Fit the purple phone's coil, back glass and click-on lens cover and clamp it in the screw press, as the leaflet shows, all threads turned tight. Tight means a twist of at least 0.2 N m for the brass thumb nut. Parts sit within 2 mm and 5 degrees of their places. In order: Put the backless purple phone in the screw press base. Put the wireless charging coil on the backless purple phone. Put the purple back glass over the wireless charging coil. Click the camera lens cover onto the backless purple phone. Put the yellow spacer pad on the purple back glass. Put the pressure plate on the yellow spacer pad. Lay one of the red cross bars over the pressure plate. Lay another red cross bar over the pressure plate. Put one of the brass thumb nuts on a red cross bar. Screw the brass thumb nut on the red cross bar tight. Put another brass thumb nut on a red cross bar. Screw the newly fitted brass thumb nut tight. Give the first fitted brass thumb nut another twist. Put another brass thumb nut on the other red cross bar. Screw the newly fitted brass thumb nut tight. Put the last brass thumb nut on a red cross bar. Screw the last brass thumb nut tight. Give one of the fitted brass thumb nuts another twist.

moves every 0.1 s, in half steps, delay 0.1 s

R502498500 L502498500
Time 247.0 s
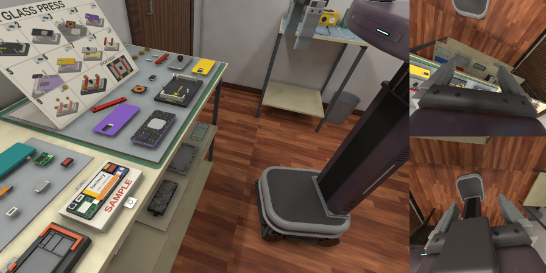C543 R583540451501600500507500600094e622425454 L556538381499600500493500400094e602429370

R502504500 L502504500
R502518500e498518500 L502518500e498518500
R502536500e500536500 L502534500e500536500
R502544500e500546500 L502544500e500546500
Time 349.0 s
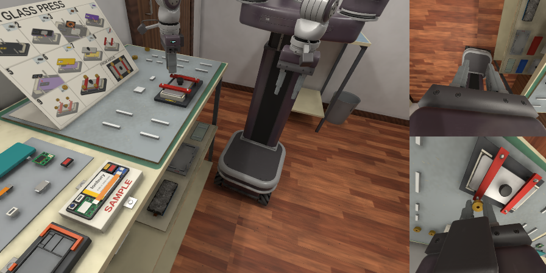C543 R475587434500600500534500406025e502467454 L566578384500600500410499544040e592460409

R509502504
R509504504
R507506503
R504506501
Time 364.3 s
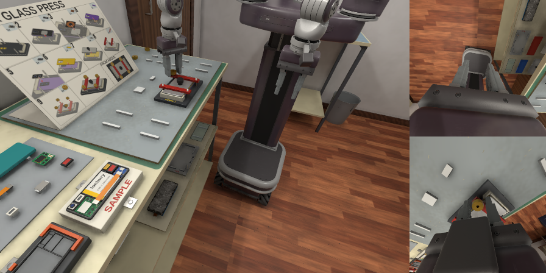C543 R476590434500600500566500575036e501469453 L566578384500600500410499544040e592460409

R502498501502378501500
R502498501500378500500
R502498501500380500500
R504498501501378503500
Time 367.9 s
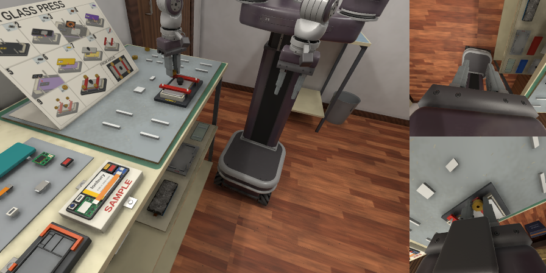C543 R476590434500600501576499565025e501470453 L566578384500600500410499544040e592460409

R504496500497622501500
R504496501500622500500
R504496501500622500500
R504496501500614500500
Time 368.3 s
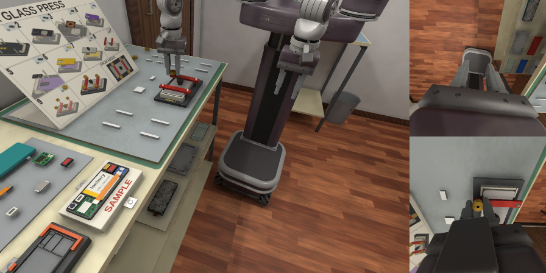C543 R476590434501600500598500480025e501470453 L566578384500600500410499544040e592460409

R504496501498570499500
R502496501500526500500
R502496501500504500500
hold
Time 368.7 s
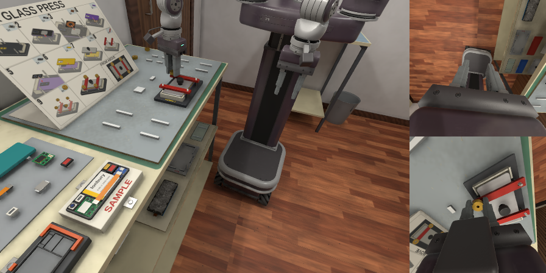C543 R476590434501600500581500441025e501470453 L566578384500600500410499544040e592460409

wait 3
R504496500
R504494500
hold
hold
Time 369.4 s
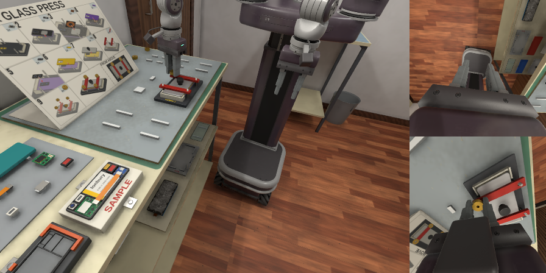C543 R476590434501600500581500441025e501469453 L565578384500600500410499544040e592460409

R504494500500452500511
R504494500500404500500
R502496501499386502500
R502498501499384502500
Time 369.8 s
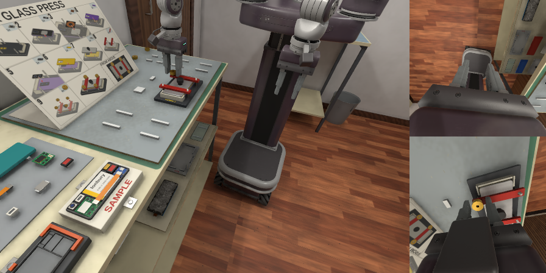C543 R477590434501600500596499472036e501469453 L566578384499600500410499544040e592460409

R502498501502384501500
R502498501502384501500
R502498501502384501500
R503498503500386500500
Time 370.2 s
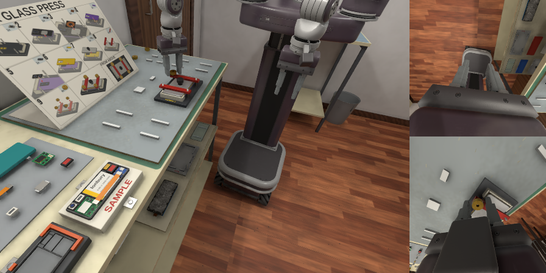C543 R476590434500600500584500555036e501469453 L566578384500600500410499544040e592460409

R504498501500386500500
R502498501500384500500
R502498501502384501500
R502498501501384503500
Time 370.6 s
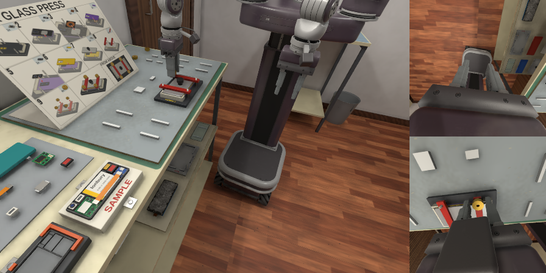C543 R476590434500600500514500599036e501469453 L566578384500600500410499544040e592460409

R502498501499382502500
R502496501502384501500
R502496501502384501500
R502498501502400501485
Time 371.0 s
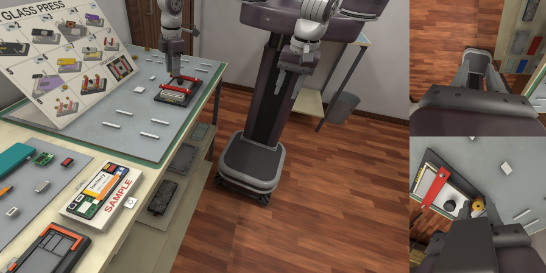C543 R476590434500600500427500568036e501469453 L566578384500600500410499544040e592460409

R504498501500478500500
R504498501500566500500
R504498501498608499500
R504498501498616499500
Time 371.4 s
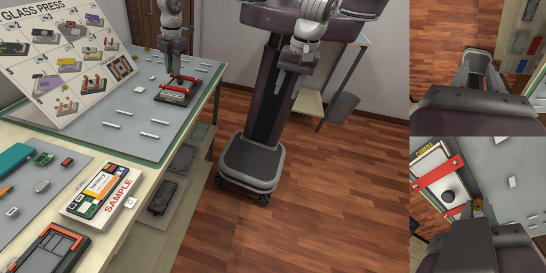C543 R476590434500600500428500569025e501469453 L566578384500600500410499544040e592460409

R504498501498618499500
R504498501498616499500
R504498500498616499500
R504498500498618499500
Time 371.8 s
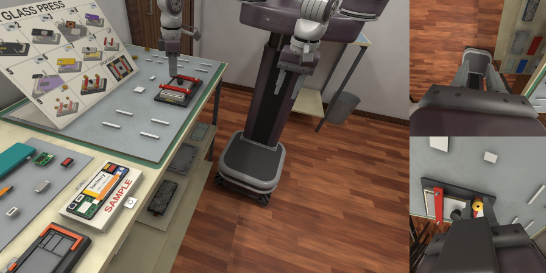C543 R476590434500600500495500600025e501469453 L566578384500600500410499544040e592460409

R504498500498618499500
R504498500498616499500
R504498500498618499500
R504498500498616499500
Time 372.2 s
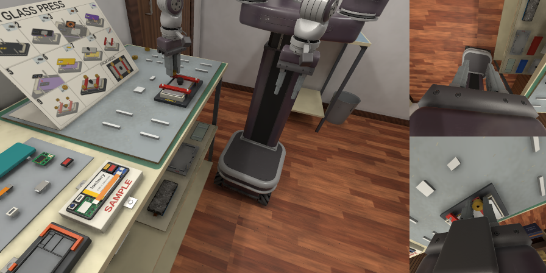C543 R476590434500600501580499560025e501469453 L566578384500600500410499544040e592460409

R504498500498616499500
R504496500498616499500
R503496499497616501500
R503496499497608501500
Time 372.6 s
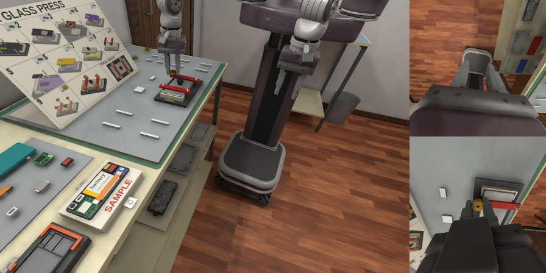C543 R476590434501600501598500479025e501469453 L566578384500600500410499544040e592460409

R503496499498570499500
R503496499500526500500
hold
hold
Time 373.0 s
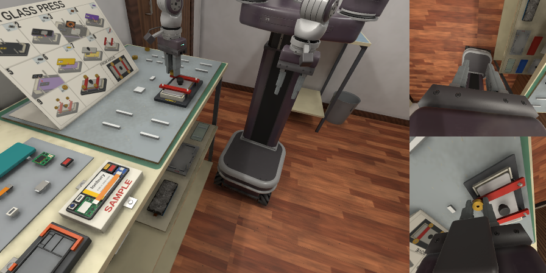C543 R476590434500600500581500441025e501469453 L566578384500600500410499544040e592460409

R503496499500500500511
hold
hold
R502490501
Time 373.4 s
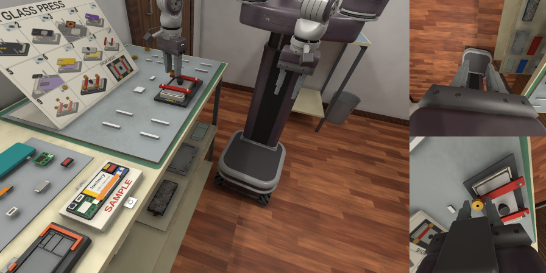C543 R476590434501600501581500441036e501469453 L566578384499600500410499544040e592460409

R501482503499498502500
R498470506499492502500
R493462512500482500500
R482466523500462500500
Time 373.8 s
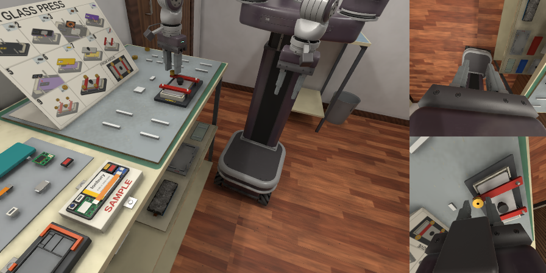C543 R476586434500600500582500443036e502467454 L566578384500600500410499544040e592460409

R471474536500444500500
R459488546500424500500
R451498554502410501500
R447502559502402501500
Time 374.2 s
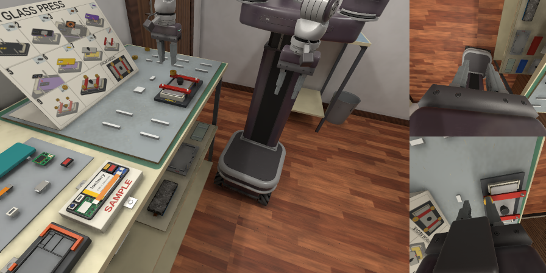C543 R468581443501600499599499487036e498464462 L566578384499600501410499544040e592460409

R447504559502400501500
R447504559501400503500
R447504559501400503500
R447502559502400501500
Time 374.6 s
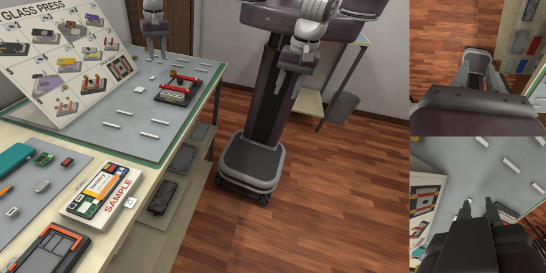C543 R457583455500600499583500556036e492467470 L566578384499600500410499544040e592460409

R447504559504402501500
R446504556504408506500
R444502551505416510503
R440500543504432519500
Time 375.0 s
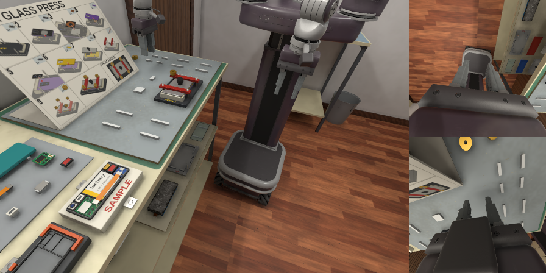C543 R444584467499600500527500596036e486471477 L566578384499600500410499544040e592460409

R438500534504450529500
R432500525502468539500
R431500516500482545500
R437502512498490544500
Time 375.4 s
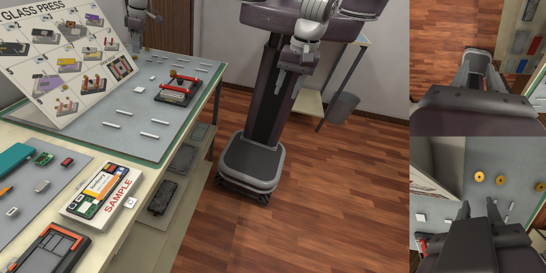C543 R430585473477597498494500600039e485473481 L566578384499600500410499544040e592460409

R449506510498492538500
R466510506498494527500
R480514503497498518500
R491512501
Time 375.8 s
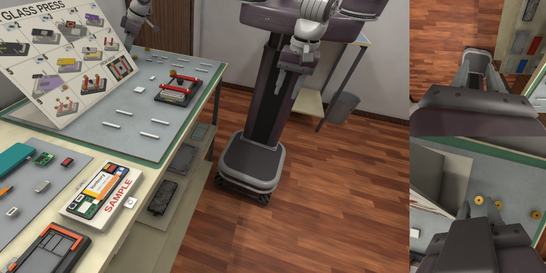C543 R421587475457590496489499599039e486477483 L566578384500600500410499544040e592460409

R500508500
hold
hold
hold
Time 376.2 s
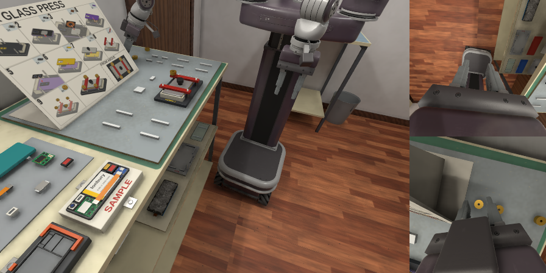C543 R419589475453588495489500599039e488482483 L566578384500600500410499544040e592460409

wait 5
R504504500
R506510500500498500500
R508518501
R508524501
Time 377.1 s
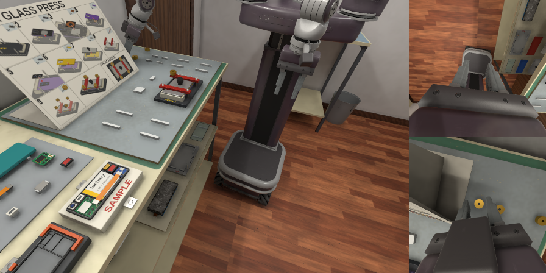C543 R420591475454588495488500599039e487483483 L566578384499600500410499544040e592460409

R506530500
R504530500
R504524501
R502516501
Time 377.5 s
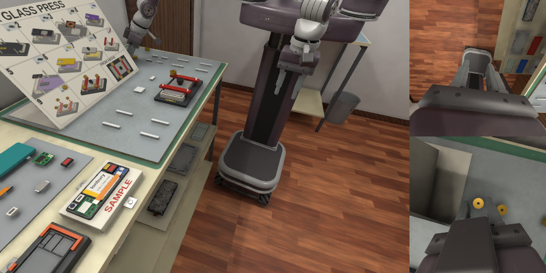C543 R421597475454588494488500599039e488489483 L566578384499600500410499544040e592460409

R504510501
hold
hold
R504504501500498500461
